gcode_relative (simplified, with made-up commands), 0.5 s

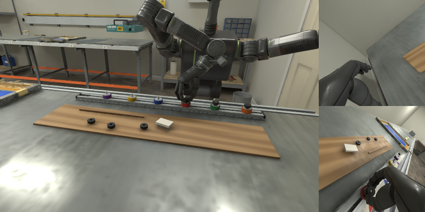R 473 -76 45, 1 0 -100, 37 -93 0, 18, tips 14 30 124, 24 61 125, 7 64 125, -10 41 57, -22 41 52. L 504 383 332, 0 0 -100, -100 0 0, 96, tips 15 12 123, 21 -106 124, 4 -106 125, -13 -107 122, -28 -104 102. Base. Camera 1186 -51 337, -89 -17 -42, -20 98 2

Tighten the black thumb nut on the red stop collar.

T1 G91 G1 X0.4 Y-1.0 Z0.7 A-0.2 B0.0 C-49.5 S3.4
